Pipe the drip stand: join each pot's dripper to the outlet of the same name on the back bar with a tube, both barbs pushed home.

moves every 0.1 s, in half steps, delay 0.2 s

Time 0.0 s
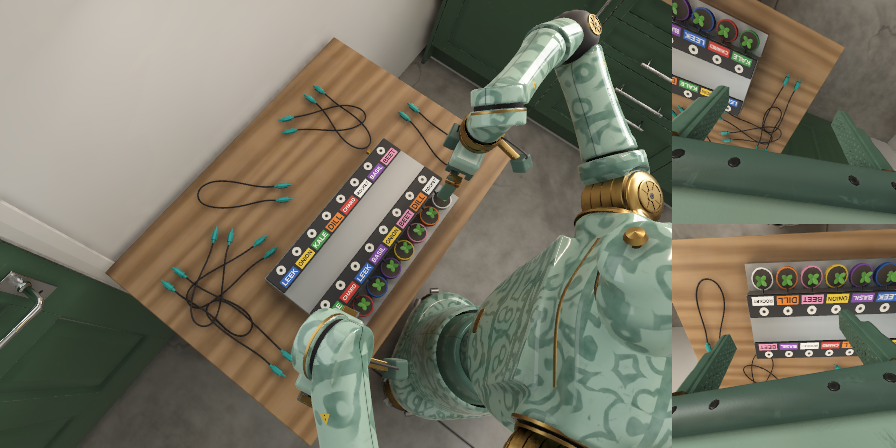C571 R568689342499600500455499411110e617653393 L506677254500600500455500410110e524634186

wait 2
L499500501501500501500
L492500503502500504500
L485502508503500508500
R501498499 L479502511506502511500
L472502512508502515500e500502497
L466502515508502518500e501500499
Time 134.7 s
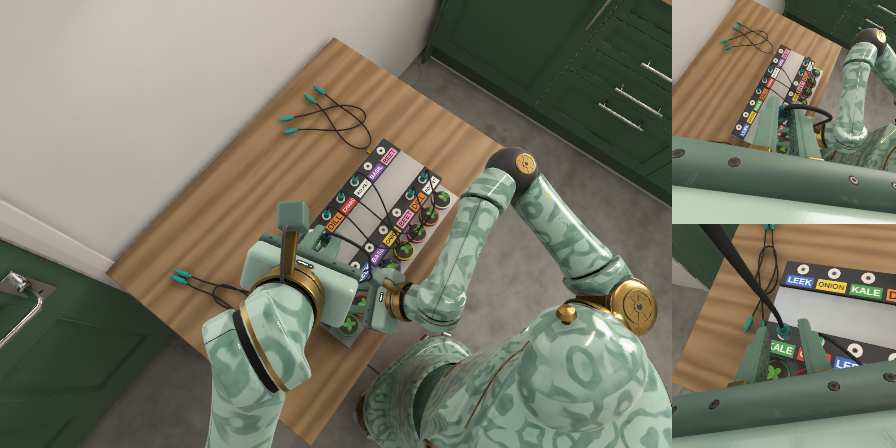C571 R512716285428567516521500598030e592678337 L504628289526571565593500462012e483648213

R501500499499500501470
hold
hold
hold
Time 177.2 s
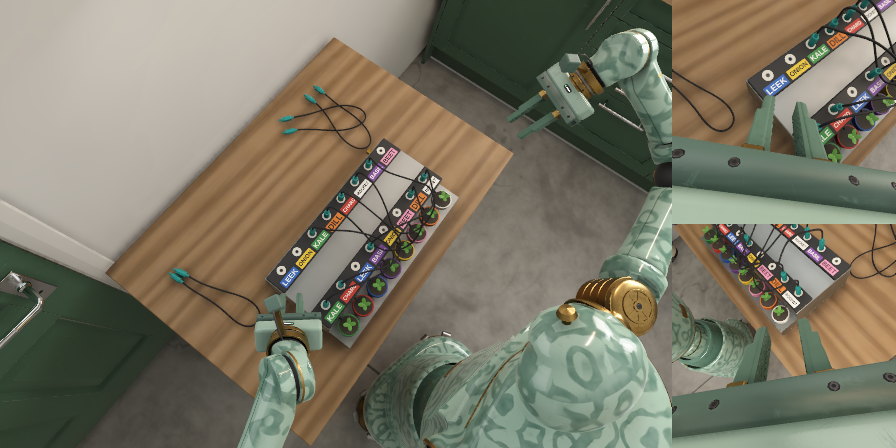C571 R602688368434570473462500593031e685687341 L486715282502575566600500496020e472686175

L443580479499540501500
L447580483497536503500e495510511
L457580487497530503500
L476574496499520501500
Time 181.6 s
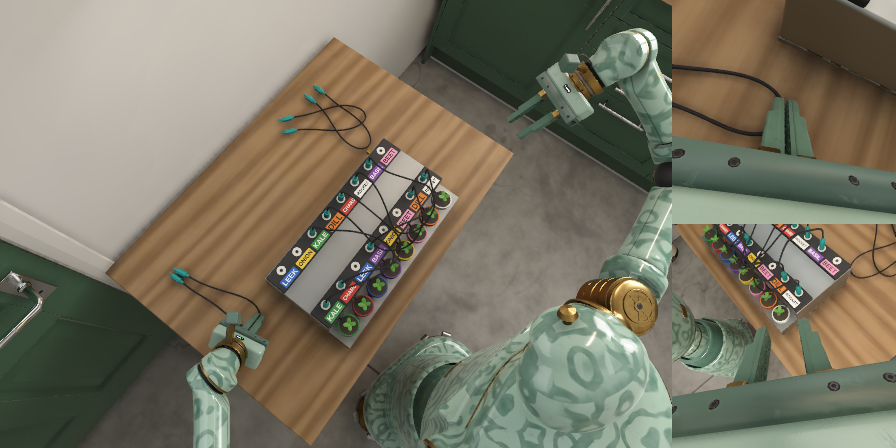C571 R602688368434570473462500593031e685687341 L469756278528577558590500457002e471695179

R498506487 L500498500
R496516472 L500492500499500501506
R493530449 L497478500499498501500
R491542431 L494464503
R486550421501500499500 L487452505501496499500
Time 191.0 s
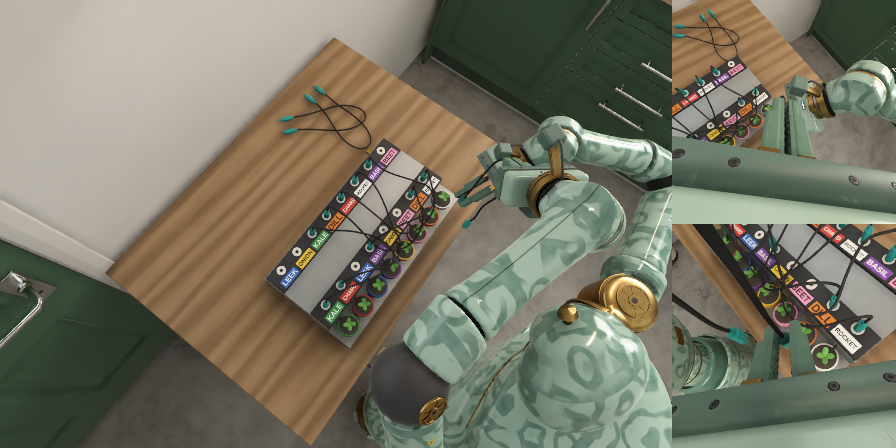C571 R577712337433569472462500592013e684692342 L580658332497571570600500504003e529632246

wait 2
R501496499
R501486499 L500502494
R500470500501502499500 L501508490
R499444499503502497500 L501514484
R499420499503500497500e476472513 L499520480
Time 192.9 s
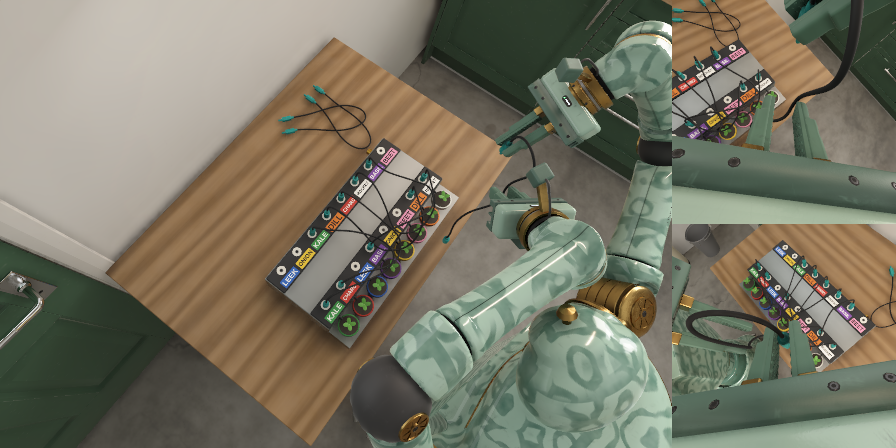C571 R578651337435571473462500592013e661664347 L580668323497571570600500504030e523631243

R500478500 L501536476
L503556470500498500500
L503574473500496500500
L502588480500494500500e494522527
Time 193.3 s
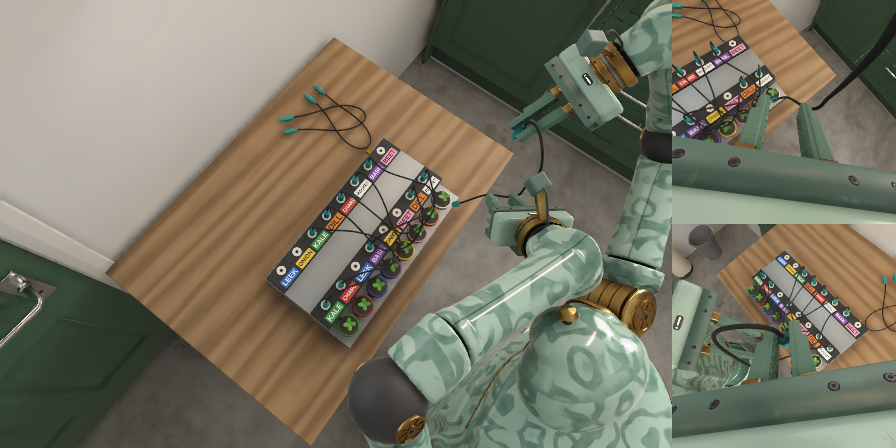C571 R578643337435571474462500593013e659660346 L580673319497571570600500504030e521631242

L504598487500494500500e496534543
L504600493500494500500e506534547
L505600494500494500500
L505600494500494500500
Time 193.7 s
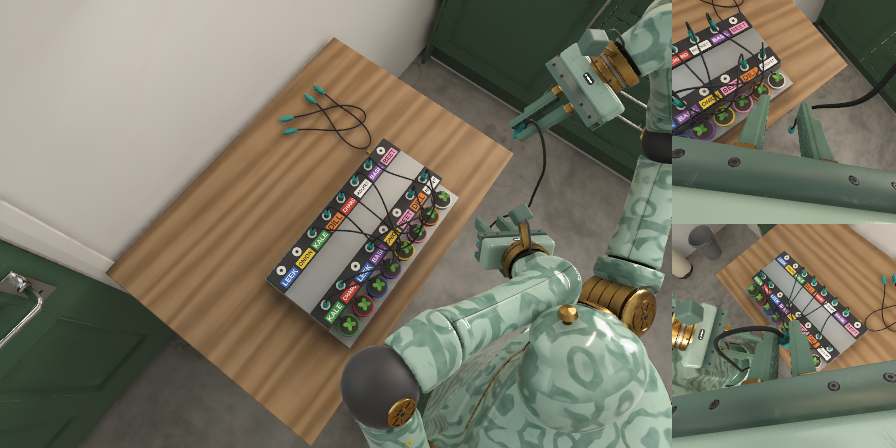C571 R578643337435571474462500593013e659661346 L580692316494571571600500508030e521637249

L504598498500494500500
L500592506
L499582513500498500500
L499570516
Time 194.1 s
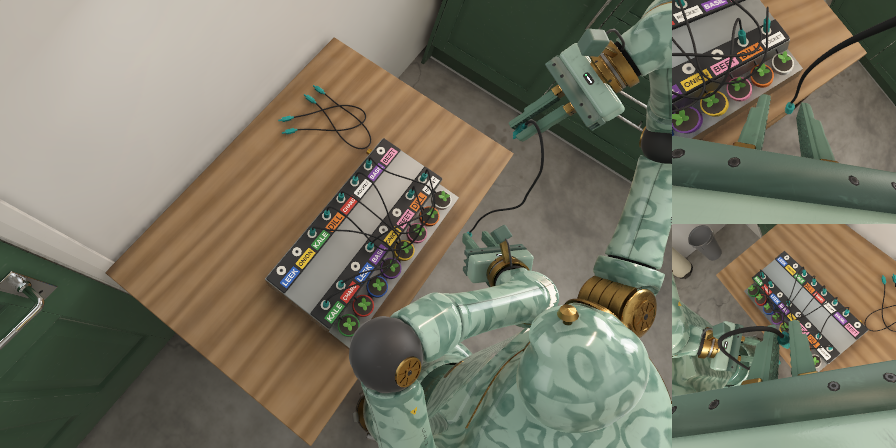C571 R578643337435571474462500593013e659661346 L581713316491570570599500512030e525644258

L499550513
L499532510
L500514503
L500504500
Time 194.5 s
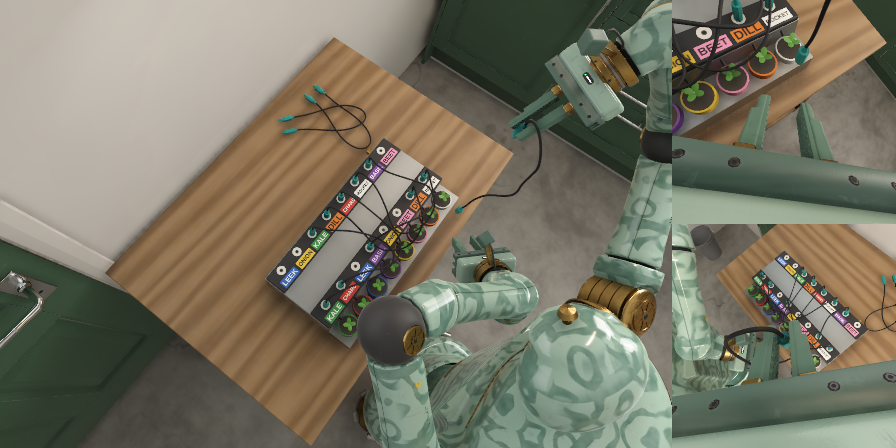C571 R578643337435571474462500593013e659661346 L581726319491571570599500513030e527650264

hold
hold
hold
hold
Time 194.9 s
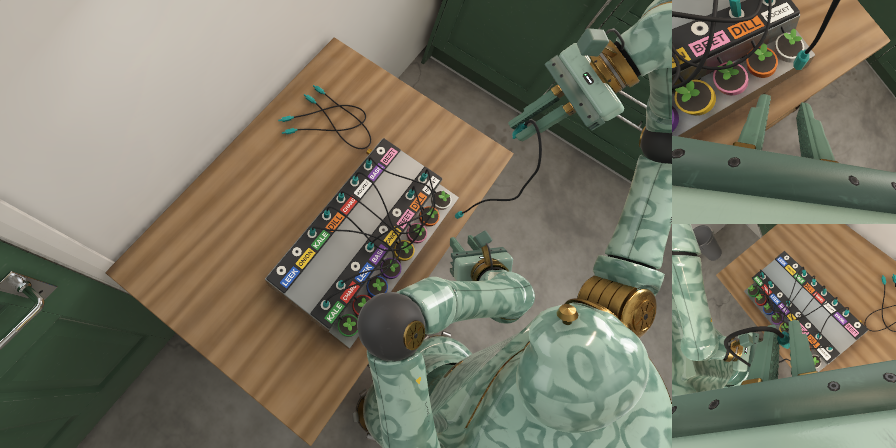C571 R578643337435571474462500593013e659661346 L581727319491571570599500513030e527650264

hold
L500496500
hold
hold
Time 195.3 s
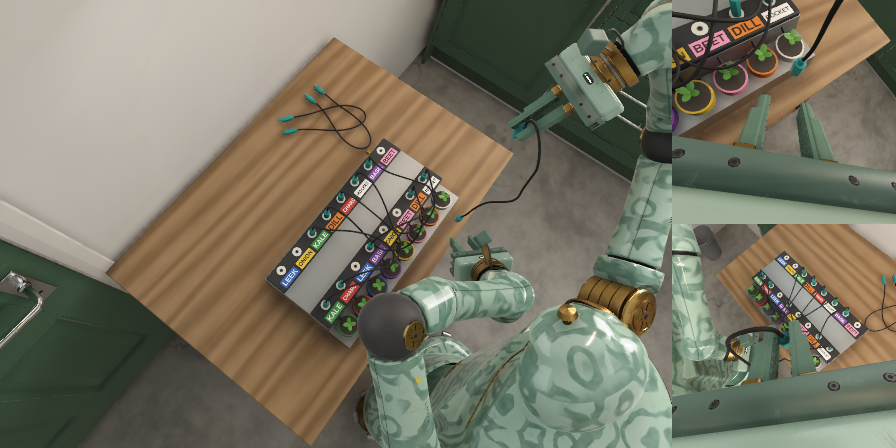C571 R578643337435571474462500593013e659661346 L581727319491571570599500513030e527650264

hold
hold
hold
hold
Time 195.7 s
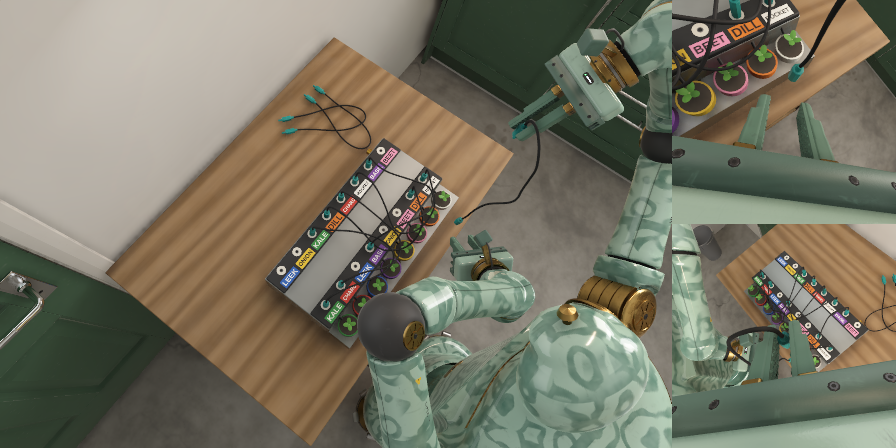C571 R578643337435571474462500593013e659661346 L581727319491571570599500513030e527650264

hold
hold
hold
hold
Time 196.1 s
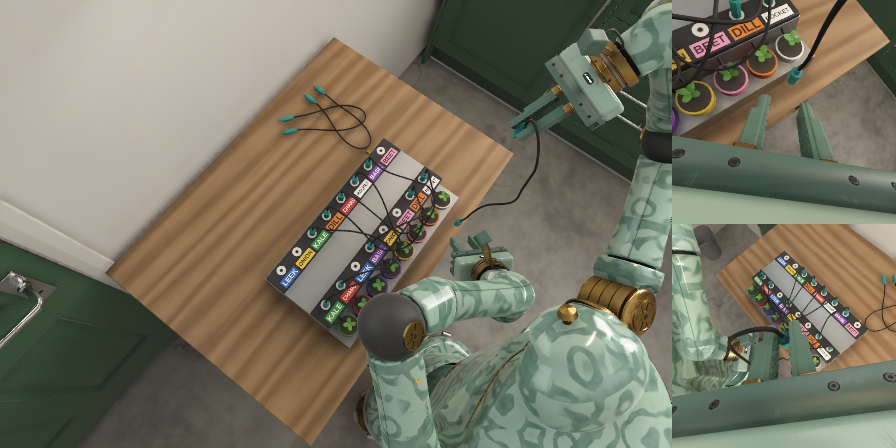C571 R578643337435571474462500593013e659661346 L581727319491571570599500513030e527650264

hold
hold
hold
hold
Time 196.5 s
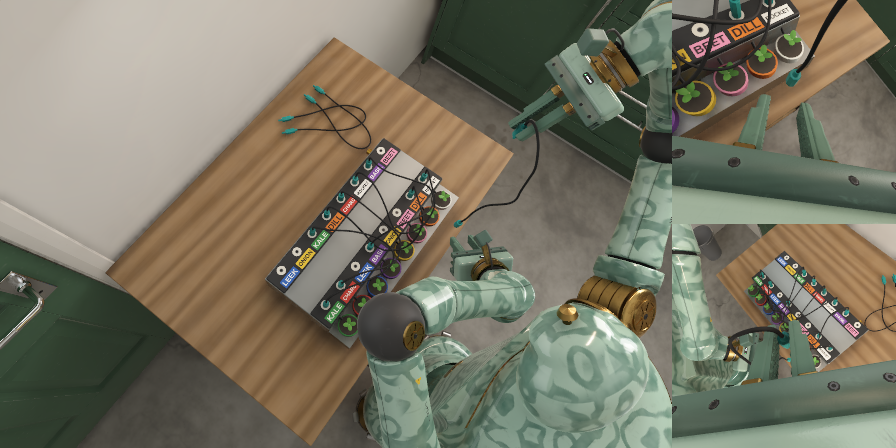C571 R578643337435571474462500593013e659661346 L581727319491571570599500513030e527650264

hold
hold
L502506513507500501500
L504512528511500502500
R501500499 L503512541511500502500
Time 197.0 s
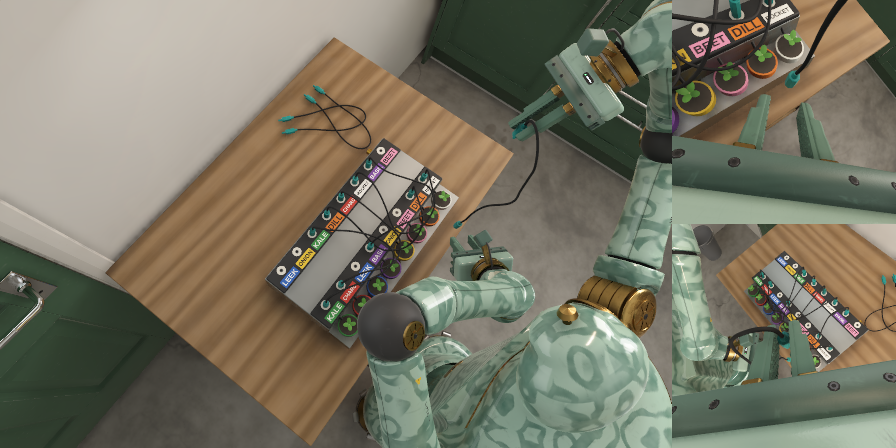C571 R578643337435571474462500593013e659661346 L581727320491569571599500513030e528651265

L498508545507500501500e512512511
L496504540
L497500527
L498498514
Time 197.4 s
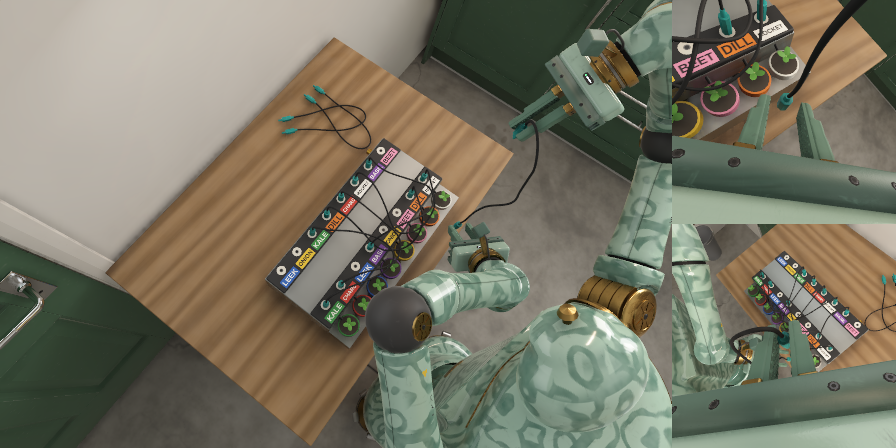C571 R578643337435571474462500593013e659661346 L581729329490565575599500513030e531653267

hold
hold
L501498499503500500470
hold
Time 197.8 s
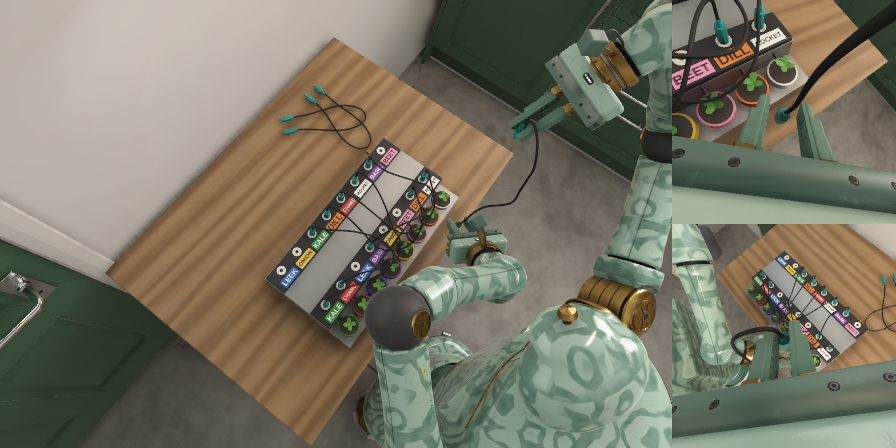C571 R578643337435571474462500593013e659661346 L580729331490565575599500513030e530654268

L500500500500500500500
hold
hold
L500498497
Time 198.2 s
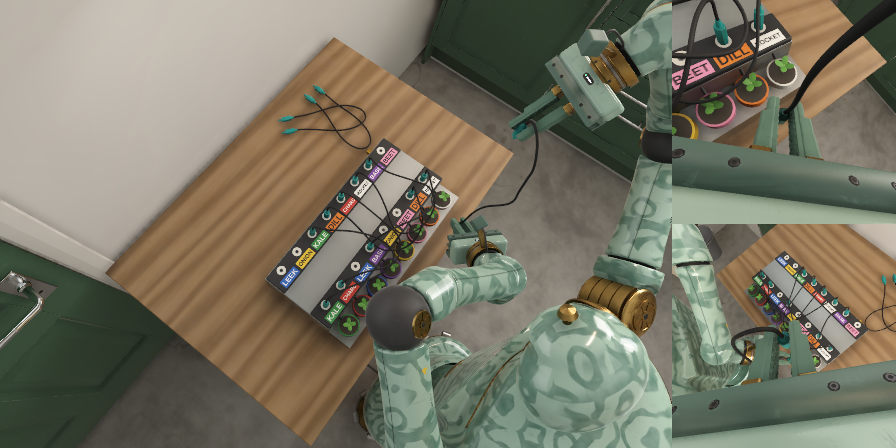C571 R578643337435571474462500593013e659661346 L580729331490565575599500513011e531654268

hold
hold
R500500500
R498502514
R497508533
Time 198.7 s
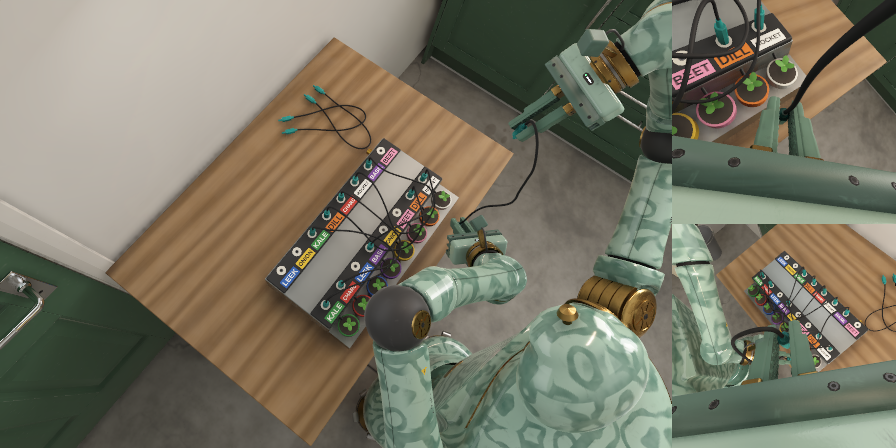C571 R578643337435571474462500593013e659661346 L580729331490565575599500513011e530654268

R492518561499500501500
R490526584 L500498500
R486530597 L494484500500496500500
R483538597500502500500 L486466500499492499500
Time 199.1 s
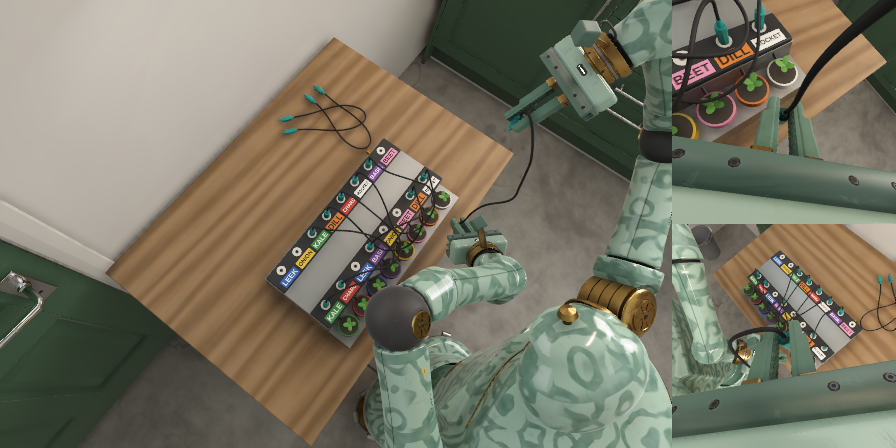C571 R577645347435571473462500592013e657662347 L580729331490565575599500513011e530654268

R478554581 L475436501496486499500
R474570563 L462414503494480500500
R466580548 L446412504494476500500
R460582539 L434424506496476499500
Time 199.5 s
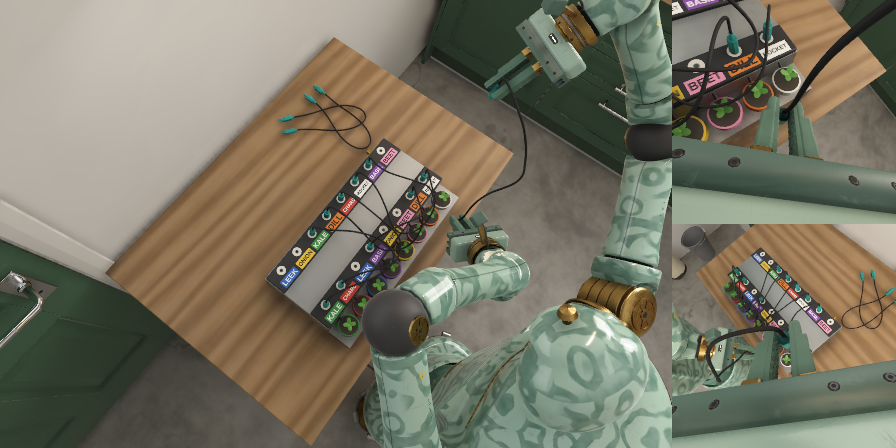C571 R573655365434571473462500593013e653666349 L576720331485566573598500520011e528648263

R449572540500502500500 L414454507496476499500
R443560546 L403484507496476499500
R450566538 L410518511496478499500e470506491
R464582529 L427544513496482499500
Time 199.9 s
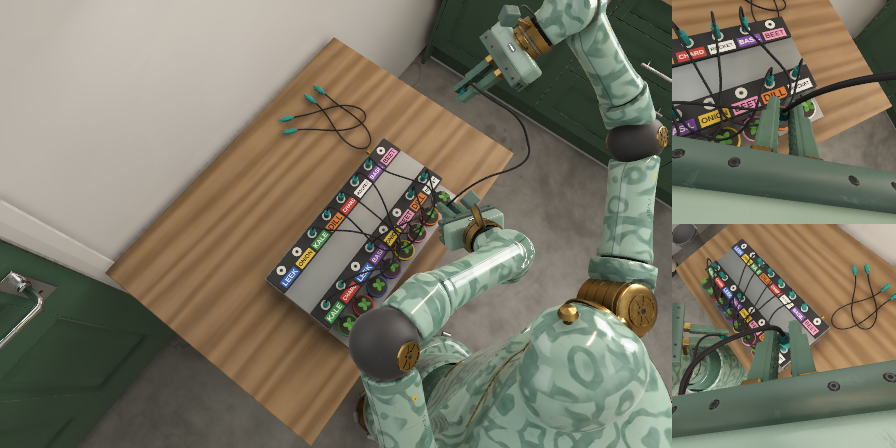C571 R564671375434570473463501593013e647672352 L561707333474569567593500536011e520644257

R478598520 L455566518497488500500
R484608517 L477578519500494500500
R483612512 L488572519
R483610509 L492556514
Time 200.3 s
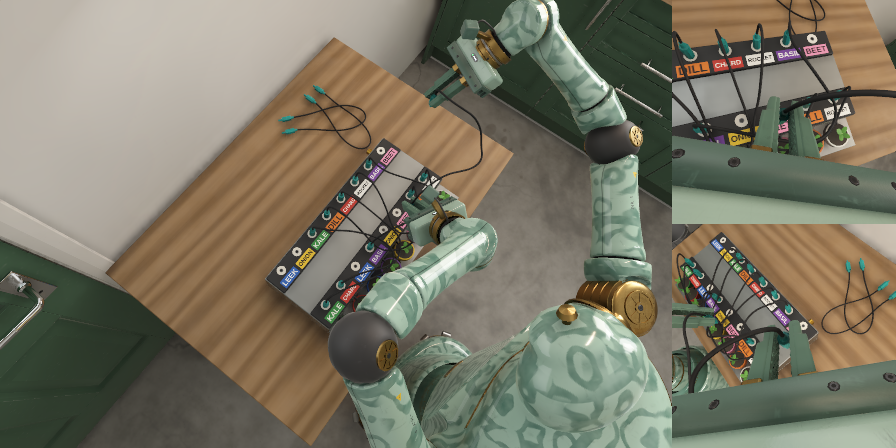C571 R556690381434571474464500593013e645682354 L548718336467571562588500547011e517650260

R478604506500502500500 L495536509
R469596501 L499522504
R456582489
R447566480
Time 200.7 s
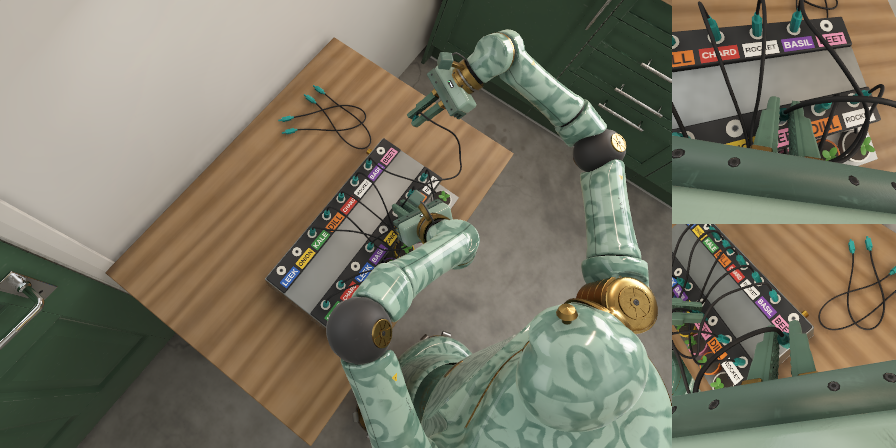C571 R552712383434570474464501593013e645693355 L546728339467571562588500547011e517656264

R448548479
R458536483
R473524488
R486512492
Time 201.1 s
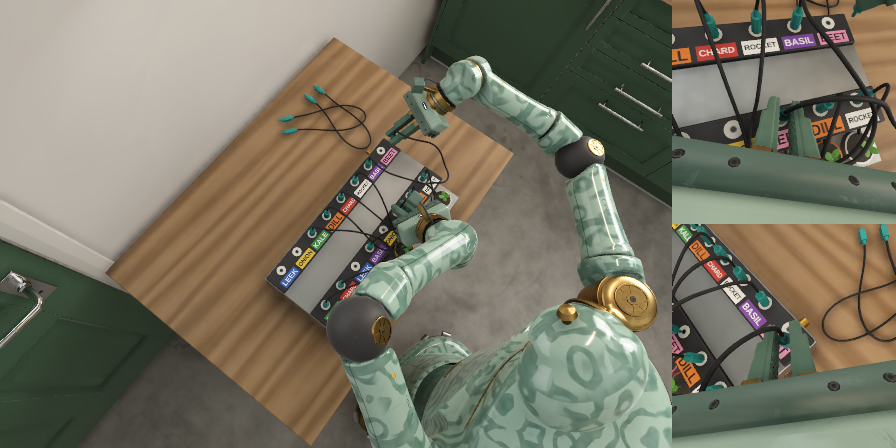C571 R542726380434570474464501593013e638699355 L546729339467571562588500547011e517656264

R496504496
hold
hold
hold
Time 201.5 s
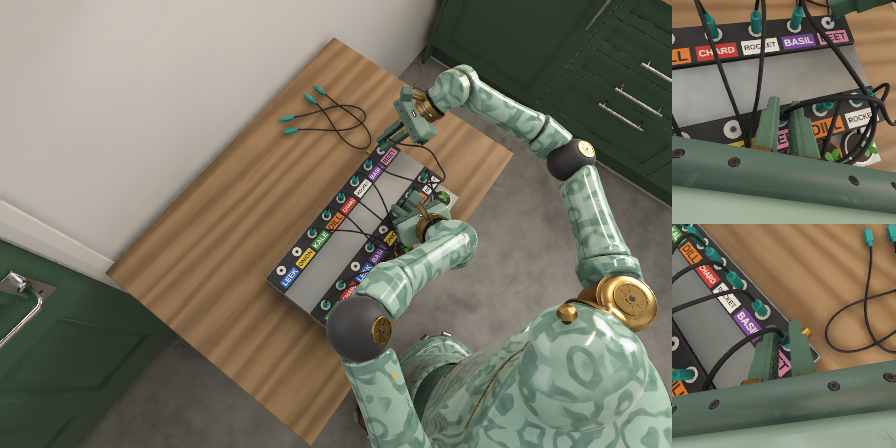C571 R539728379434570474464501593013e637700355 L546729339467571562588500547011e517656264

R499500499 L500500500
L500502503
R496502499 L499502504
R496502499 L499502504
R497506497 L499506501
R501512499 L500512500
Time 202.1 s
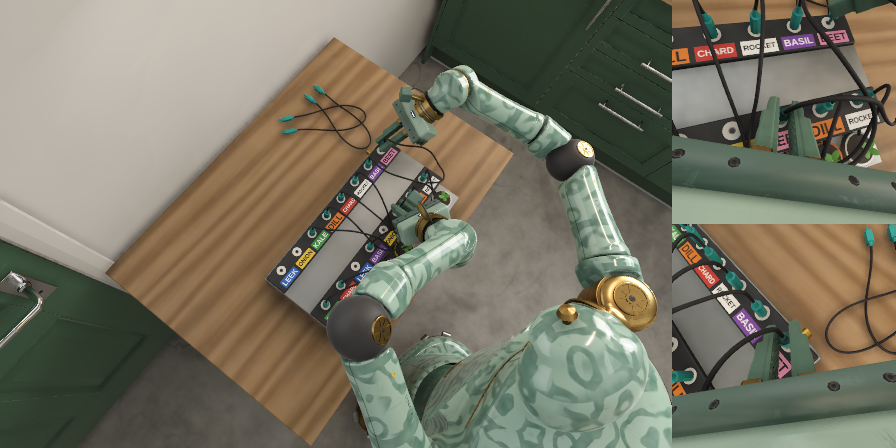C571 R538729379434570474464501593013e636700355 L546730340467571562588500547011e517657265

R500520500501500499500 L500520500
R497526500 L499528501497500500500
R499534501501500496500 L497534503494500497500
R497540503500500494500 L496542504
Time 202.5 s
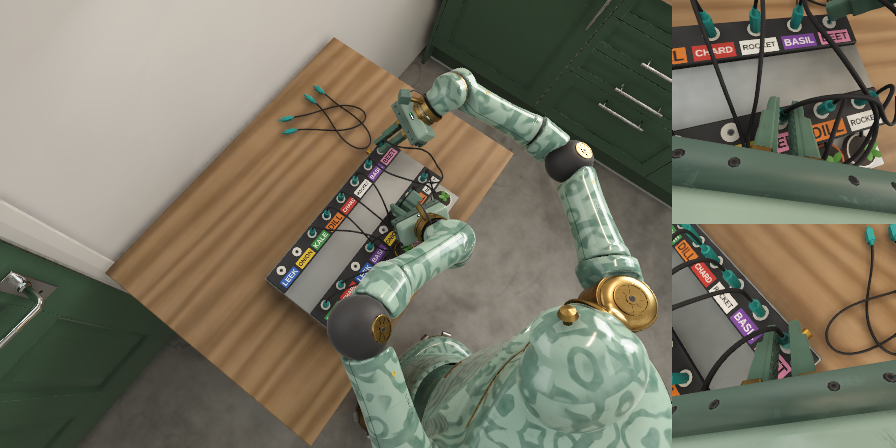C571 R538731379434570475464500593013e636701355 L546731340466570563588500547011e517658265

R496544504 L496538504
R496546504 L496542504493500496500
R496546504498500493500
hold
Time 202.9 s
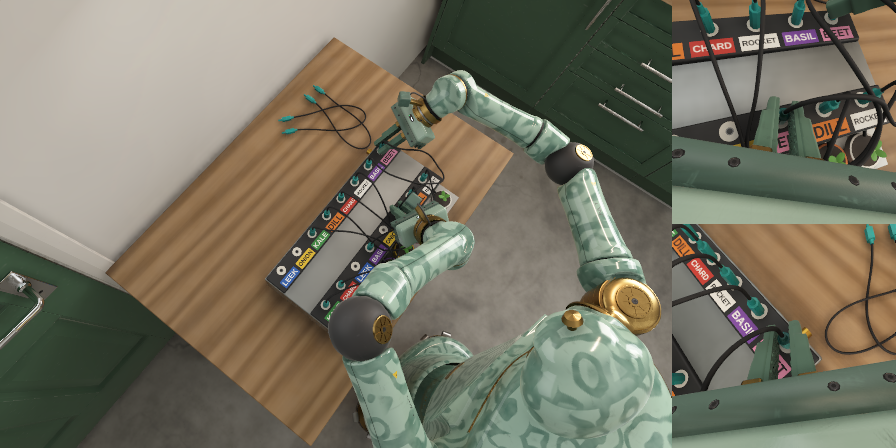C571 R538732379433571476465499594013e635702355 L546733340466570563588500547012e517660266

hold
R497528503 L496528504494500497500
R499516501498500496500 L497518503496500499500
R500504500497500497500 L499506501
R501496499497500500500 L500498500499500499500
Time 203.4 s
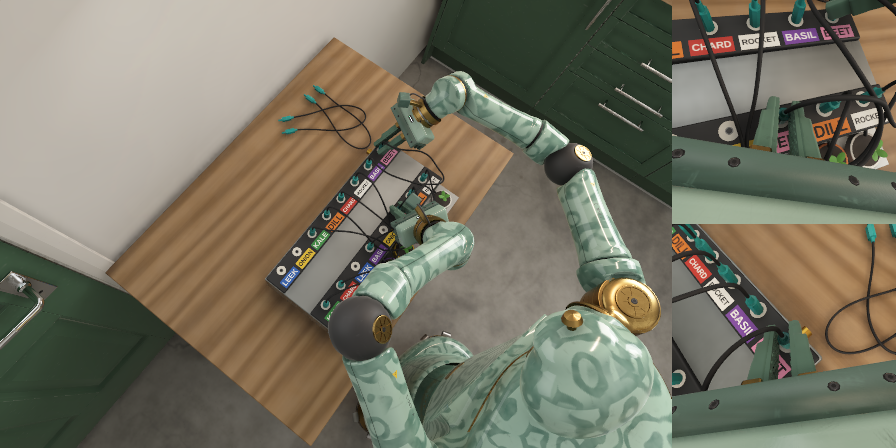C571 R538732379434571475465499594013e636702355 L546733340467570563588500547012e517659266

R501494499 L499496499500500500500
hold
hold
R500494497500500500518 L499498499501500501518
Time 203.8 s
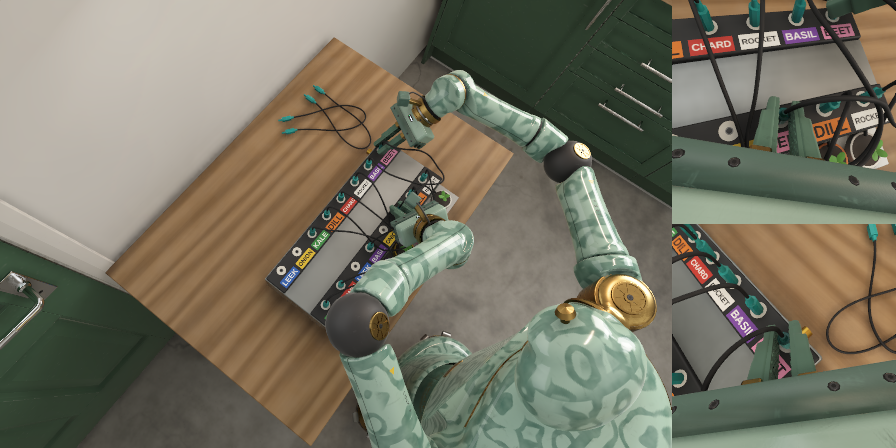C571 R538732379434570474465501593013e637702355 L546733340467571562588500547012e517659266

R501496499
R506496500 L503498494
R513494504 L508492488
R524476509501500501500 L515474476
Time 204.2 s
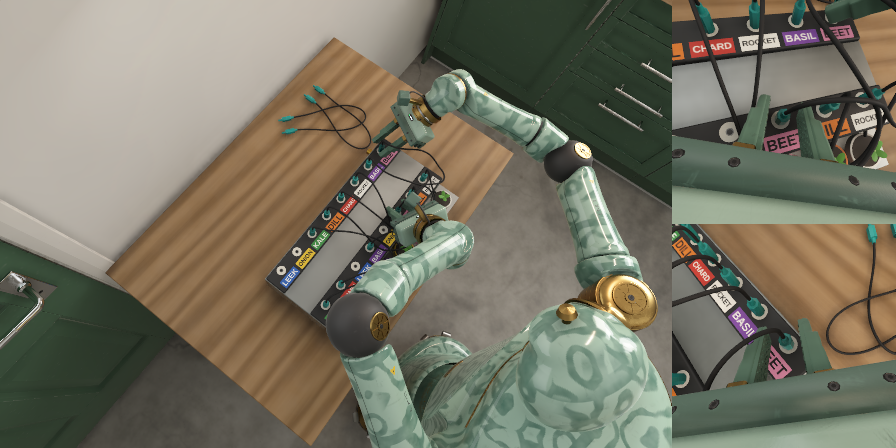C571 R538732378434570474464501593031e637702355 L546732340467571563588500547030e517658265

R539458514 L520456461e508458477
R554438518 L528436447
R564426522 L532424440
R567418525 L533416435
